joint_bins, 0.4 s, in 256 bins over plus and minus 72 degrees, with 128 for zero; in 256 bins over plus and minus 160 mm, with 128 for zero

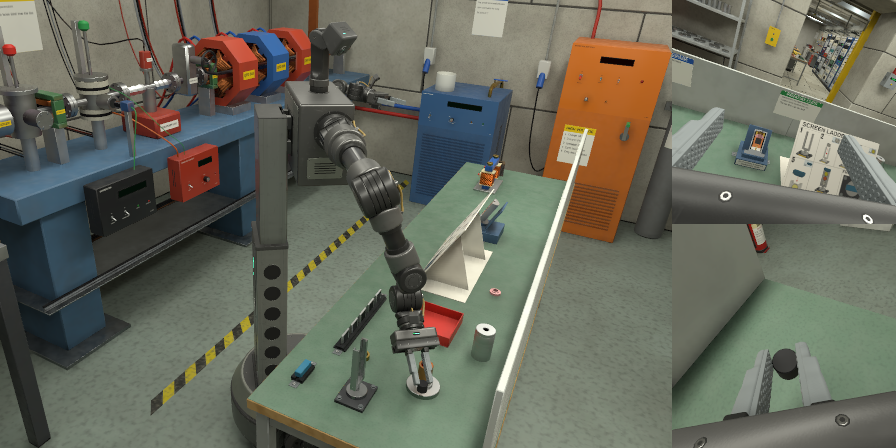R joints 31 93 -96 93 -23 -53 -2, 174 -835 109, 1 -80 -60, -100 -2 0, 23. L joints 0 55 42 120 -60 20 -96, 473 416 484, 72 -69 -7, -68 -72 14, 110. Torso joints 851. Base. Camera -287 -1776 1009, 21 88 -44, 98 -21 5

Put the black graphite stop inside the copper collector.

120 134 129 155 165 112 91 33 128 128 128 128 128 128 128 255 128 128 128 128
